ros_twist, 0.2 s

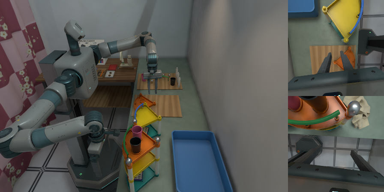R 384 -580 256, 0 0 -100, 0 -100 0, 128. L 556 54 236, 2 -9 -100, -98 -21 0, 37. Base. Camera 668 -1091 1031, -12 80 -59, 99 14 -2

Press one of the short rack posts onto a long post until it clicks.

right_twist: {linear: {x: 0.000, y: 0.000, z: 0.000}, angular: {x: 0.00, y: 0.00, z: 0.00}}
right_gripper: {position: 0.128}
left_twist: {linear: {x: 0.105, y: 0.205, z: -0.044}, angular: {x: -0.08, y: -0.04, z: 0.28}}
left_gripper: {position: 0.037}
cmd_vel: {linear: {x: 0.000, y: 0.000}, angular: {z: 0.00}}
